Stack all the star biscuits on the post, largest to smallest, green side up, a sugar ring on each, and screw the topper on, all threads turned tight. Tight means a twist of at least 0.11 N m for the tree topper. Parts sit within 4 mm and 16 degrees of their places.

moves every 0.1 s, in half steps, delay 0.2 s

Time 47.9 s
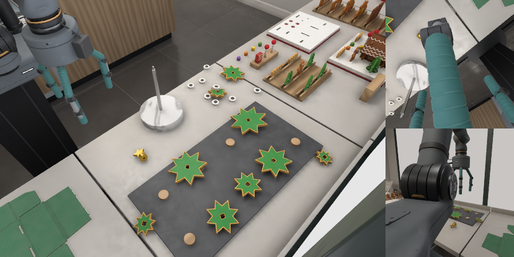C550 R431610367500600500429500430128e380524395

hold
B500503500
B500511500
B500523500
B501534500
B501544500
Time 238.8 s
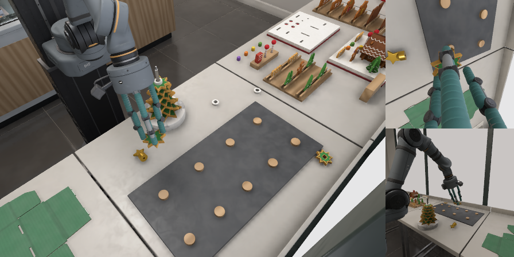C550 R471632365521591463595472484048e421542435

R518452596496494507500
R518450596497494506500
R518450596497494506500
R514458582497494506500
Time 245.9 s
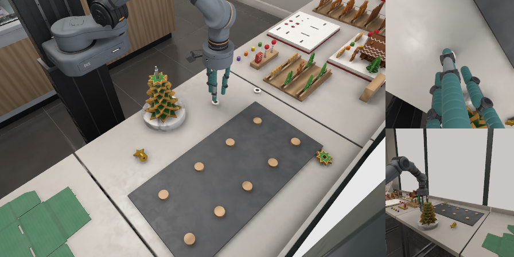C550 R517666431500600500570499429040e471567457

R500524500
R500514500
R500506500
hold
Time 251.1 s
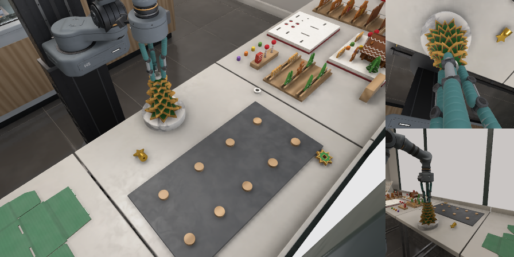C550 R469630417500600500537500407025e435543463

hold
R500500500500500500514
hold
hold
hold
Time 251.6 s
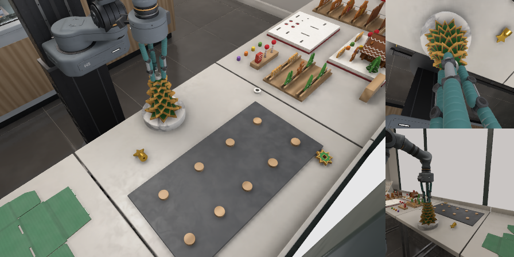C550 R469630417500600500537500407028e434543463

hold
hold
R500486500
R500460500
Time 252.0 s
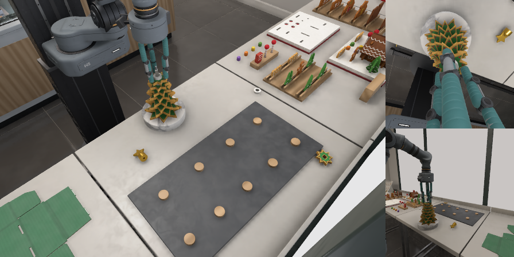C550 R469630417500600500537500407040e434543463

R500440500
R500436500
R500452500
hold
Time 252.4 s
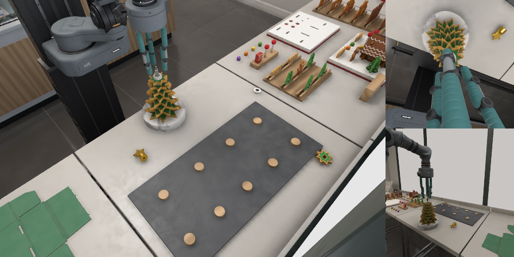C550 R469619418500600500537500407040e433542464

R500496500
R500500500
hold
B500503500
B500512500
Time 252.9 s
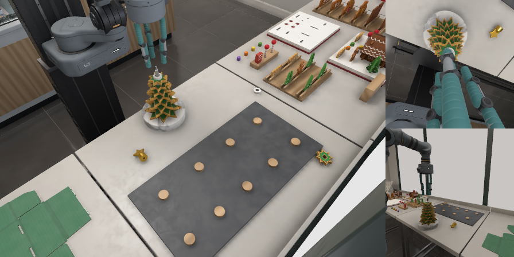C550 R469616418500600500537500407040e432542464

B500525500
B501537500
B501547501
B500555501
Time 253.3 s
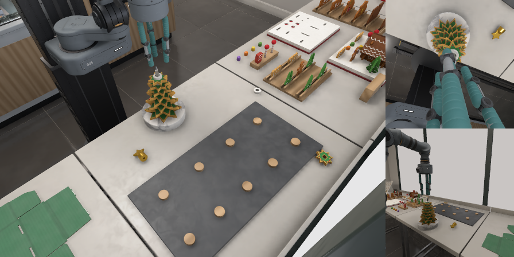C550 R473616422500600500537500407040e440542470

B500560500
B501562500
B501561500
B501557501
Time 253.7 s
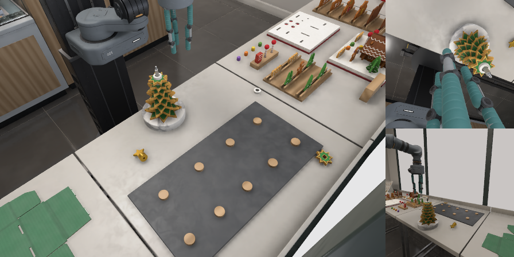C550 R489616437500600500537500407040e453542484

B501550501
B500542500
B500531500
B500519500
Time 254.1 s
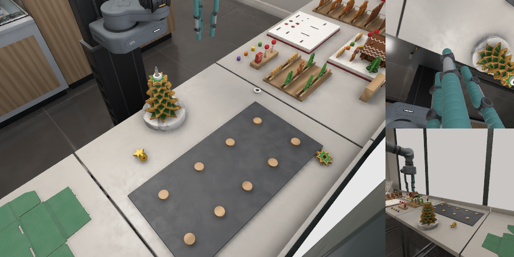C550 R510616457500600500537500407040e475542504

hold
hold
hold
hold
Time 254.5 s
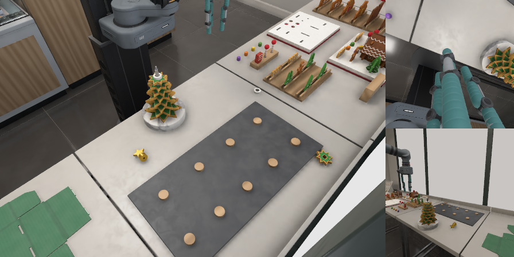C550 R516616462500600500537500407040e479542508

hold
hold
hold
R500502500
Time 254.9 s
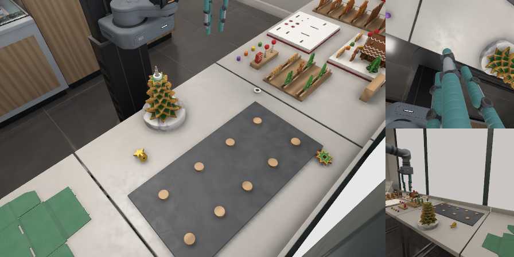C550 R515616461500600500537500407040e479542507

R500510500e500510500
R500524500e500526500
R500538500e500538500
R500548500e500542500
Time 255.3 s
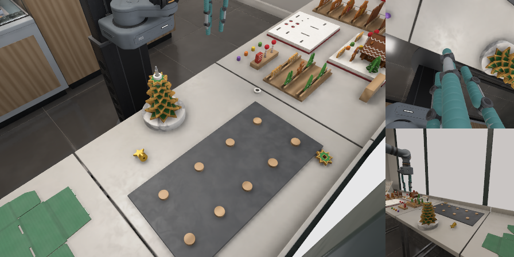C550 R515618461500600500537500407040e479544507

R500550500e500542500
R500546500e500542500
R500542500e500542500
R501540501e500542500
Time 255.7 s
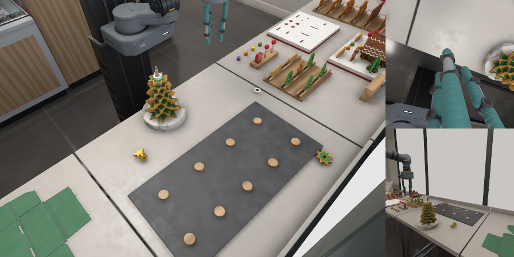C550 R515627461500600500537500407040e479551507

R501542501e500542500
R500536500e500542500
R500524500e500536500
hold
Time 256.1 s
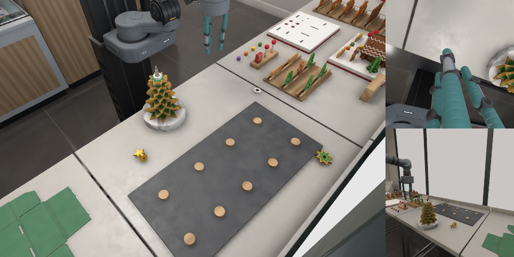C550 R515637461500600500537500407040e479561507

hold
R499500499
hold
hold
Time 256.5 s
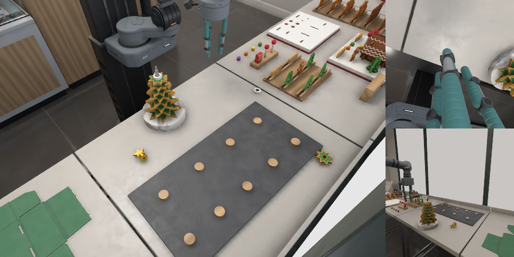C550 R515639461500600500537500407040e479565507

R512504484494492500536
R527506465490484502500
R541508450486476501500
R547510440483470501500
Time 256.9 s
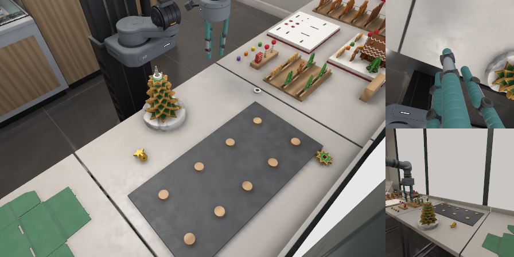C550 R517640459500600497541498409041e479565507

R550510437480468501500
R551510436480468501500
R554510436479470499500
R554510436479470499500
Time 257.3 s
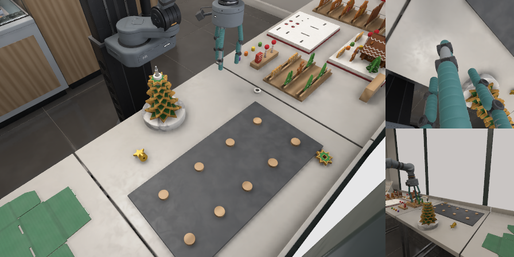C550 R529642444500599483562487423076e488569499

R551510436480468501500
R551510436482468499500
R551508436480468498500
R553508437479468499500
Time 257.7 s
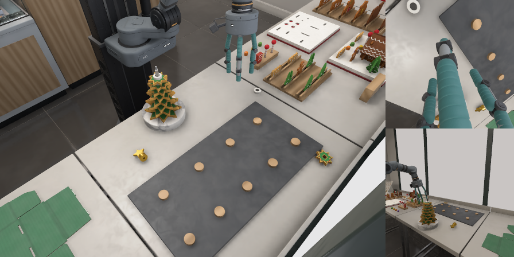C550 R541645431505595470579478442076e494573493

R554508436479468499500e525524479
R553510434479468499500
R551508436479468499500
R554508436479468499500
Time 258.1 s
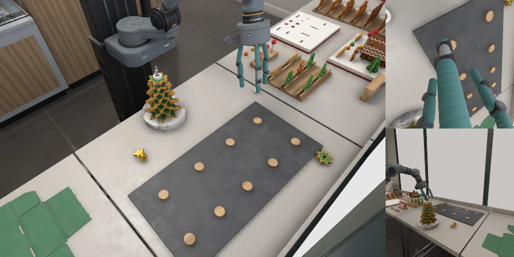C550 R551647419512591460589472463076e498576489

R556510434480470498500
R560512433479470497500
R561514428477470495500
R564516428476470494500
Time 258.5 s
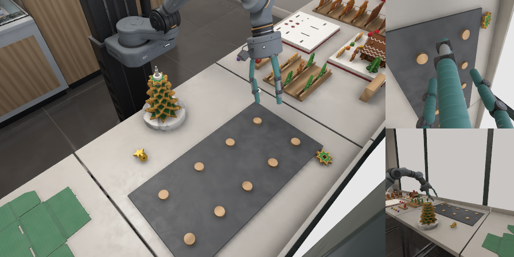C550 R563649405522584451594469489076e503582482

R568520424474472490500
R571524424474476487500
R572528422474478484500
R574528424474480481500e520570453
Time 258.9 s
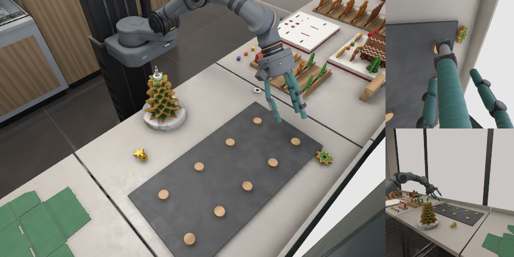C550 R577653389537573443592465515076e507590472

R574530424474482478500
R570528428475482480500
R550520446481486485500
R529512466488492489500
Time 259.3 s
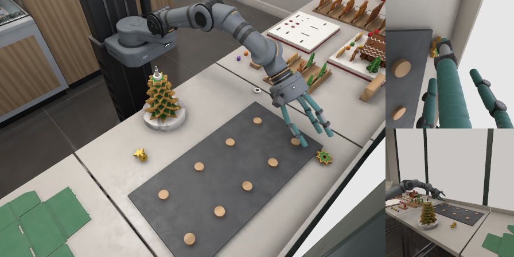C550 R594660373554557438584458535076e512605461

R514502488
hold
R501498499
hold
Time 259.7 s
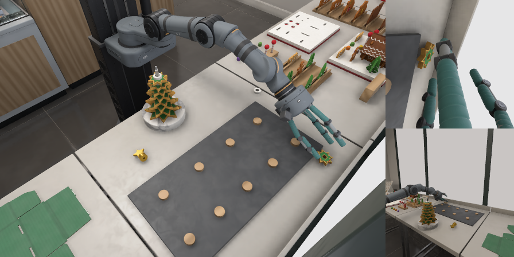C550 R599662367560549437579456542076e513616453

hold
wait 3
R500500497
hold
hold
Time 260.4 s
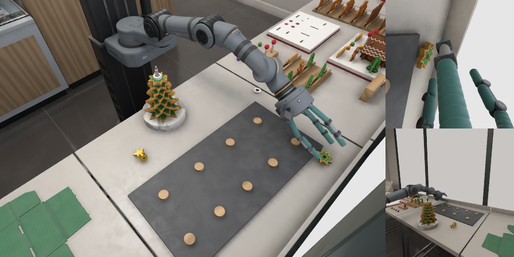C550 R599662367561549437579456542076e513616453

hold
R503514500
R506528497
R507532496
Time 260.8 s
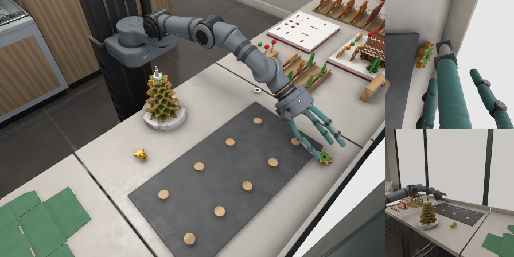C550 R600662366561548437579456542076e512617453

R505526494
R504520496
R503516497
R501510499
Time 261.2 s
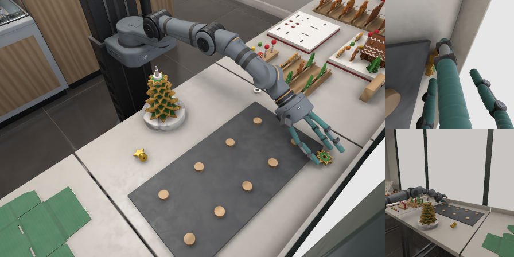C550 R601669365561549437579456542076e514624452

R500504500
R500502500
hold
hold
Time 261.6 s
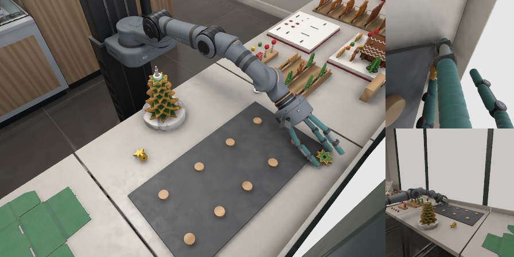C550 R601670365561548437579456542076e514625451

hold
R500502500500498500487
hold
R500502500500500500500
R501500501
hold
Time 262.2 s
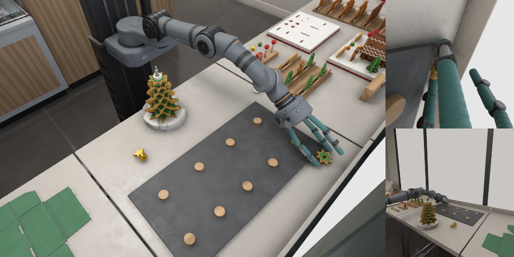C550 R601671365561548437579456543071e513625451

hold
R499496499500500500496
R499488501
R496480504
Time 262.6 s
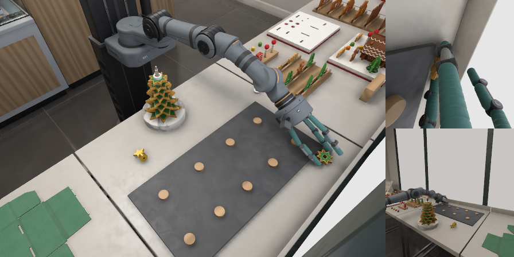C550 R601671365561549437579456543066e513625451

R495474506
R496478504
R497486503
R500492500
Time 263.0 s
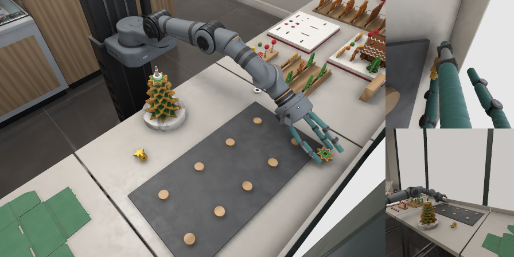C550 R600666366561548437579456543065e513619452

R500496500
hold
hold
R485500516500510500500
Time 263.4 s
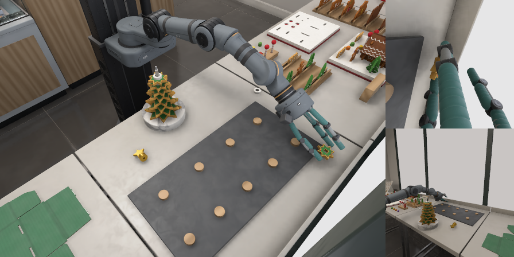C550 R600665366561549437579456543065e513618452

R467500532500518500500
R461498548499522501500
R454500550499524501500
R448500547500526500500
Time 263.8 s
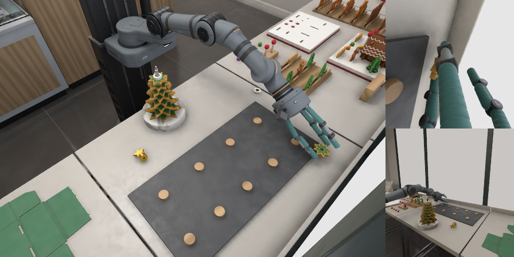C550 R596665371556548433582456537065e515616465

R447498549500528500500
R448500550499528501500
R451500550500528503500
R449500548500528503500
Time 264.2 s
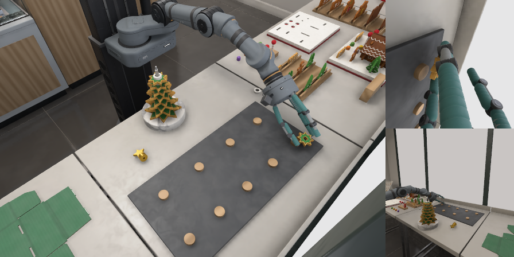C550 R586665380545548425586455523065e514621479

R449500548499528501500
R453506544500524500500
R466514534500520500500
R479520519499514501500
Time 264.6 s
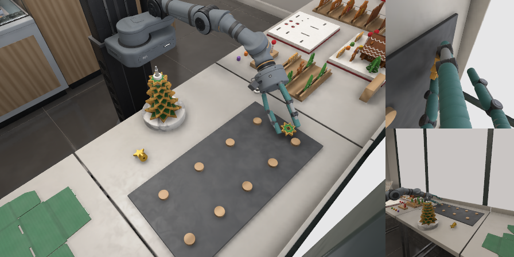C550 R574665393528548417589456504065e511628496

R493518507
R499512501
hold
hold
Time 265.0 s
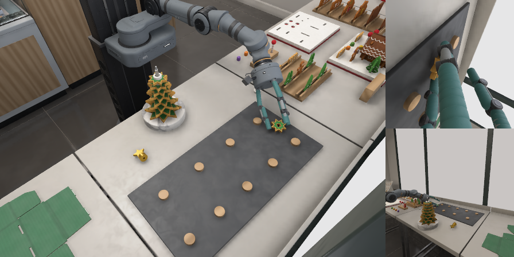C550 R570668396521548415590456497065e511631499

R500500500500500500510
R500500500500500500508
hold
hold
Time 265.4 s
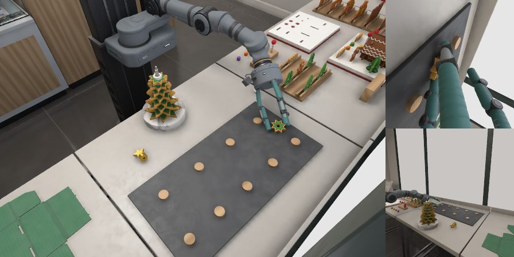C550 R570669396521548415590456497067e511631499

R499498501503500500500
R499482504511500502500
R499466507520500505500
R497470509529500507500
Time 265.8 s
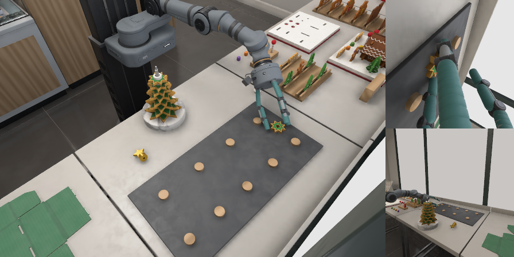C550 R570668396521550416590456496074e511630499

R496484513536500509483
R496492513539500509500
R498494514539500509500
R498496514539500509500
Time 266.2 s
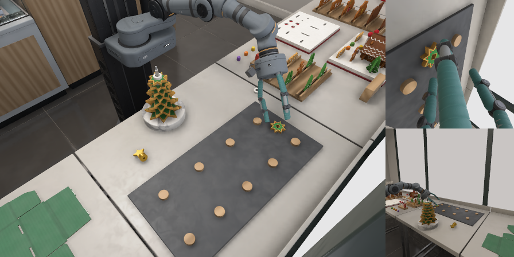C550 R570662399517568429592464487071e514614493

R498498514537500507500
R497498509528500505500
R499498507520500505500
R500498506511500502500
